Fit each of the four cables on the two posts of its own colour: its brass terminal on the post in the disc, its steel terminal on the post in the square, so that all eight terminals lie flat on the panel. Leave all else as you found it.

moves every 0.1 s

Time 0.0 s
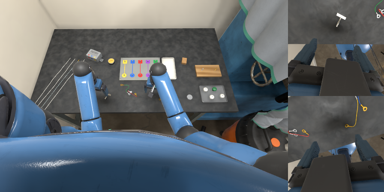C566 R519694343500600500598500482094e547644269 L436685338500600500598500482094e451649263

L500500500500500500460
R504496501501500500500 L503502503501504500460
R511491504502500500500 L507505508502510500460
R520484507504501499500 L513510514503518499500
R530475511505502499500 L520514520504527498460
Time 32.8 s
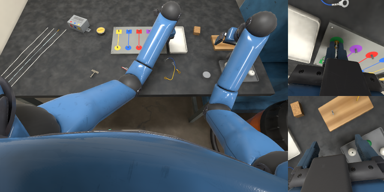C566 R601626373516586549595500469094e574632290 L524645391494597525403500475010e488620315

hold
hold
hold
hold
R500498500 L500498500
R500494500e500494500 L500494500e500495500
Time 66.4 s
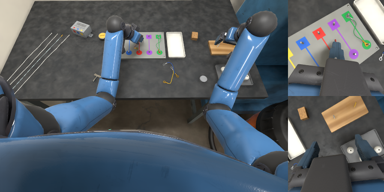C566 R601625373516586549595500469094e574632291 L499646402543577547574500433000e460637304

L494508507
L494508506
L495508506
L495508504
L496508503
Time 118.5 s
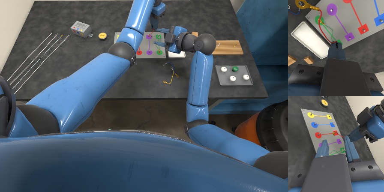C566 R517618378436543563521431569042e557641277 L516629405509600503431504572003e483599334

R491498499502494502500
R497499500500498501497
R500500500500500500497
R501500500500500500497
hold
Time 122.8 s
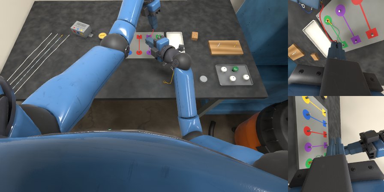C566 R507627382445529579488404526004e553646265 L516629405526596487432528568003e477594339

R500504498512499490500 L500500500496499495500
R499504499512499490500 L500499500496499495500
R500504499512499491500 L500499500496500496500
R500504498512500491500 L500499501497500496500
R500503499511500492500 L500499500497499496500
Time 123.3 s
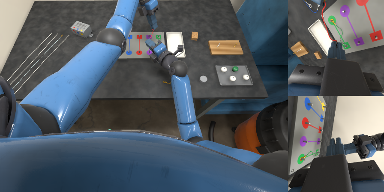C566 R507629381449518584467406501003e553647259 L516629405535591480435540565003e474590341

R500503499510499493500 L500499500497499496500
R500503499509499493500 L500500500497500497500
R500503499508499493500 L500500500497500497500
R500502499507499494500 L500500500498499497500
R500502498506499496500 L500499501499499498500
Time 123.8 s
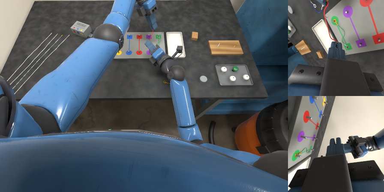C566 R507631381450511586455412485003e554648256 L516629405541588475437547562003e473588342

R500501498503500497500 L500499501499500499500
R500500497501500499500
R499499497
R499499497
hold
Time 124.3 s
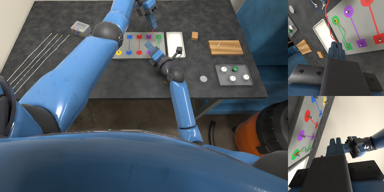C566 R507631380450509586453414482003e554648255 L516629405542587474437549561003e472586343

hold
hold
R499500498
R499500497
R499500496
hold
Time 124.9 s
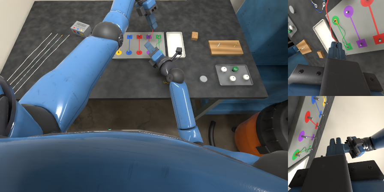C566 R506631379450509586453414482003e554648254 L516629405542587474437549561003e472586343

R500500497
R499500496
hold
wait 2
R500500497
R500500496
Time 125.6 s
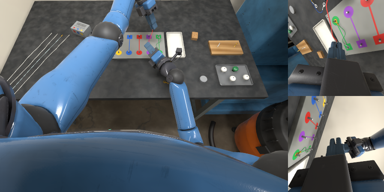C566 R506631379450509586453414482003e554648253 L516629405542587474437549561003e472586343

R499501496
R499500496 L500499501
R499500496
hold
hold
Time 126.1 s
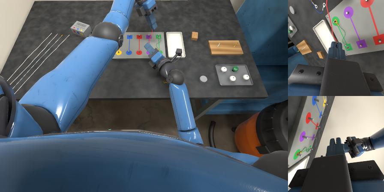C566 R506632378450509586453414482003e554648253 L516629404542587473437549561003e472586343

R500500500499500500500 L500499502502499499500
R500500502497500501500 L500499502504499499500
R501499503494501502500 L500498502506499498500
R502499504492502502500 L500498501509499497500
R501498503491502502500 L500498500510498496500
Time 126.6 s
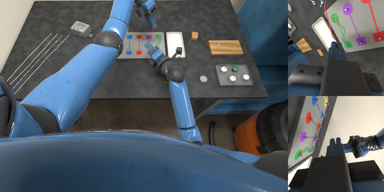C566 R507632380451515586454412490003e554648255 L516629405545588482438545564003e471595340

R501498502490502503500 L500499499509498497500
R500499501493502502500 L500499499506499498500
R500499501496501501500 L501499499503500499500
R500499500 L500500500502500499500
L500500500
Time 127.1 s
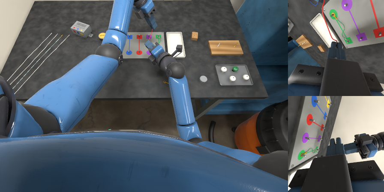C566 R507631380453523585457410501004e553647258 L516629405548587492438540568003e470603336

hold
hold
R500500500500501500540
R500500500500501500540
R500500499500500500540
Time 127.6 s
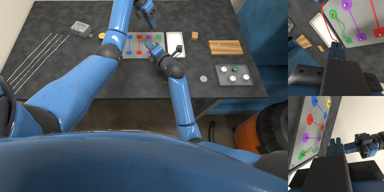C566 R507631381454523586457410501003e553647258 L516629405549587492438540568003e470603336

R500499499500499500540
R500499500500500500540
R500499500500500500530
hold
hold
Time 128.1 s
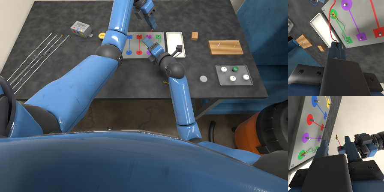C566 R507631380453523585457410501045e553647258 L516629405549587492438540568003e470603336

hold
hold
R500500500
hold
hold
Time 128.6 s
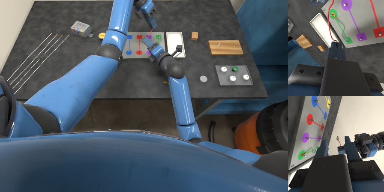C566 R507631380453523585457410501045e553647258 L516629405549587492438540568003e470603336

R497500502498504502493
R495500503495509505484
R493501504493511507500
R492501504492511507477
R493501504493510507500
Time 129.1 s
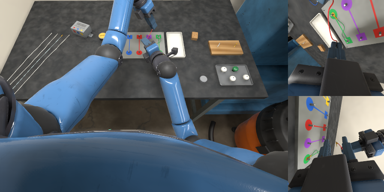C566 R504631383465528589469407517025e550647261 L516629405549587492438540568003e470603336

R495500503495508506500
R497500501497504504500
R499500500
R500500500
R500500500500500500478
hold
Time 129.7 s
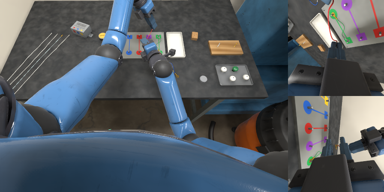C566 R502632383469530590474406523022e548646262 L516629405549587492438540568003e470603336

hold
hold
hold
hold
hold
hold
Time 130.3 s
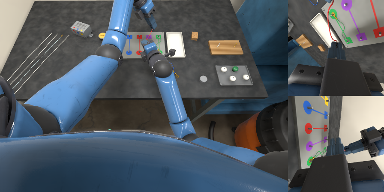C566 R502632383469530590474406523004e548646262 L516629405549587492438540568003e470603336

R500500499502499497500 L500499499500501499500
R499500499504498493500 L501499499499503498500
R499500499505498491500 L501498499499504497500
R499501499506497491500 L500497499500504496500
R499501499506496490500 L500498499500505496500
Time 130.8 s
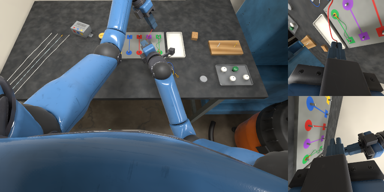C566 R502632383469527591460409513004e549646261 L516628404552584488445544571003e469602336

R500501498507496488500 L501498498500506495500
R500501498508496487500 L500497498500506495500
R499501499508496487500 L500498498499506495500
R499500499508496486500 L501497498499506495500
R499501498508495486500 L501497498500506495500
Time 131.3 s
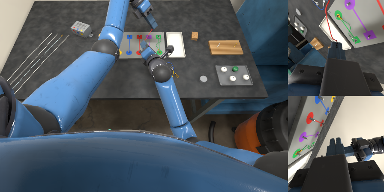C566 R502633382468521592438422496004e550647259 L517627403558579481458549576003e468600338

R499501498508495486500 L501497498500506494500
R500501499508496486500 L501497498499506494500
R500501499508496487500 L500497498499506495500
R500500499508496488500 L500498499500505496500
R499500499507496489500 L500498499500505496500
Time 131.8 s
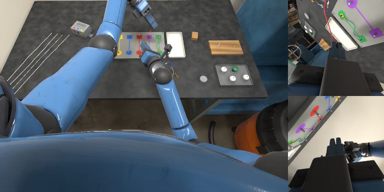C566 R502633382465516592422440482004e551648257 L517626402563573474471553580003e466596340

R499500499506497490500 L501498498500505496500
R500500499505497492500 L501498499500504497500
R500500498504497493500 L500498499500503497500
R499501497
R498501497
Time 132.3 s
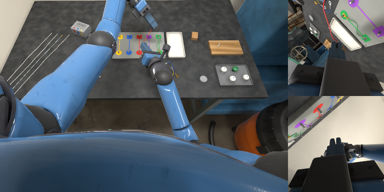C566 R501634381463514592416453473003e551648256 L517625402565570469479555581003e466594341

R498500497
R498500497
hold
hold
R498500498
R497501496
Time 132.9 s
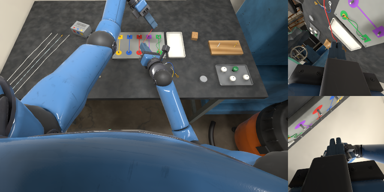C566 R500634380463514592416453473003e551648255 L517625402565570469479555581003e466594341

R497501496
R498500496
R498500496
hold
hold
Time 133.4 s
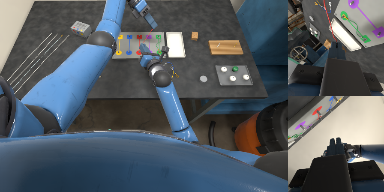C566 R500634380464514592416453473003e551648255 L517625401565570469479555581003e466594341

R500500500499501501500
R501499502497503502500
R501498503494506506500 L501498502501498499500
R501498503492510509500
R501498503491512510500 L500500500501498498500
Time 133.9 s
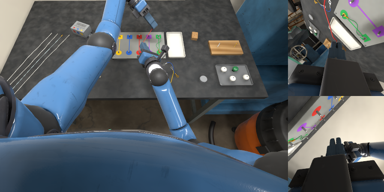C566 R501634381473520594418443488003e550647257 L517625402566569471479555581003e465595341

R501497503491513511500 L500499500502497498500
R501497502491512511500
R501497501492511509500 L500499500501498499500
R500498501494508506500
R500499501496505504540 L500500500500499499500
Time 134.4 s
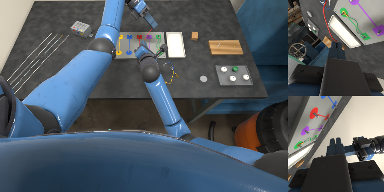C566 R501633382487530595429431512004e545646262 L517625402569568475477553581003e464599339

R500499500498503503540
R500500500499501501540
R500500500500500500540
R500499500500500500500
hold
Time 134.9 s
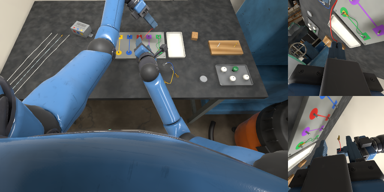C566 R501633382488531594430430514050e544645263 L517625402569568475477554581003e464599339

hold
hold
hold
hold
hold
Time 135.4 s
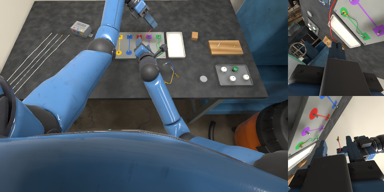C566 R501633382488531594430430514050e544645263 L517625402569568475477554581003e464599339

R501498493
R502496487500499500500
R502496485500495503500
R502496486500491507500 L500500500500499501500
R503498491499486510500 L498503503502496504500
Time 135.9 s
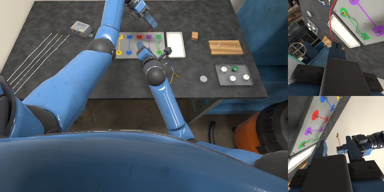C566 R502631376476530592434425508050e548647258 L517625402568569476475553581003e464599339

R503500495499482513500 L496507506503494507500
R503500496499480515500 L494509507504492509500
R504500496498480515500 L492512510506488513500
R504499495497481515500 L489516513507485517500
R503498495497483514500 L487518514507484521500
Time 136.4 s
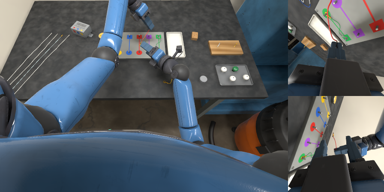C566 R504631374438521576458410491050e554648256 L512632408552586498446535577003e466606335

R502499496497486511500 L484520516508483524500
R501499497498491507500 L484520516508483525500
R500499498499496504500 L485519514507485523500
L488517510505489517500
L494515505503495509500
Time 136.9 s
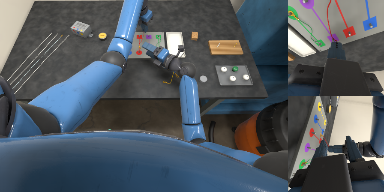C566 R505631373428517568468406489050e555648258 L504643415514598517421500561003e473608332

L498511501
hold
hold
hold
hold
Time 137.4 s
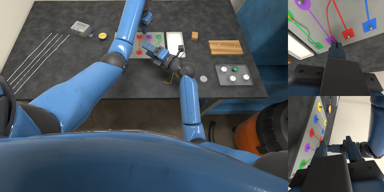C566 R505631373428517568468406489050e556648258 L504645415513598518421499561003e474609331

L500500500
L499501500
L498502500
L498503501
L498503501
